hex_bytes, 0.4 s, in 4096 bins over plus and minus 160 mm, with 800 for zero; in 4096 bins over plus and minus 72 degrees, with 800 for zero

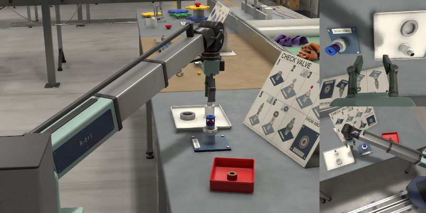R 164 538 1785, 0 100 0, -6 0 100, 54. Base. Camera 673, -1 31 95, 100 2 0

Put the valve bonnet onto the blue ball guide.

75DC328CF800800800706800800800
